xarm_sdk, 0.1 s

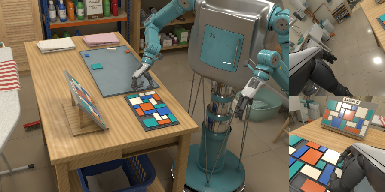R 376 -256 893, 14 47 -87, 86 -49 -12, 19, tips 17 23 107, 17 71 108, 7 43 74. L 361 252 1006, -3 0 -100, -100 0 3, 96, tips 15 12 123, 21 -106 124, 4 -106 125. Base. Camera 1524 619 1782, -67 -51 -54, -62 78 3
right.set_servo_cartesian([376.2, -256.4, 893.1, -171.9, -28.3, 56.2])
right.set_gripper_position(171)
right.move_thumb(17.0, 22.9, 106.7)
right.move_index(16.7, 71.0, 108.2)
right.move_middle(6.6, 43.4, 73.9)
left.set_servo_cartesian([360.7, 251.8, 1005.8, 178.5, -0.2, -90.0])
left.set_gripper_position(850)
left.move_thumb(15.1, 12.0, 123.1)
left.move_index(21.2, -105.7, 124.2)
left.move_middle(4.1, -106.2, 125.3)
base.move(0.0, 0.0, 0.0)

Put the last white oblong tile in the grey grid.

right.set_servo_cartesian([368.2, -288.6, 892.9, -171.6, -26.2, 41.6])
right.set_gripper_position(172)
right.move_thumb(17.1, 22.7, 106.7)
right.move_index(16.5, 71.0, 108.1)
right.move_middle(6.6, 43.4, 74.1)
base.move(-0.1, -0.2, 0.0)
